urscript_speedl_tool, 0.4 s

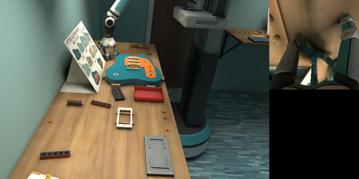R -144 595 1498, -1 100 1, 61 1 -79, 10, tips 0 -13 133, 99 -32 139, 7 10 133, -8 11 133, -99 -32 139. Base. Camera 600, 4 49 87, 100 -7 0

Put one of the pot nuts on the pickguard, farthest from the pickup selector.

speedl(in_tool([0.000, 0.000, -0.070, -0.01, 0.01, 0.00]), a=5)
rq_move(255)
set_thumb([0.000, 0.000, 0.000])
set_index([-0.004, 0.001, 0.001])
set_middle([-0.002, 0.000, -0.001])
set_ring([0.000, 0.000, 0.000])
set_little([0.007, 0.002, 0.006])
set_base([0.000, 0.000, 0.000])
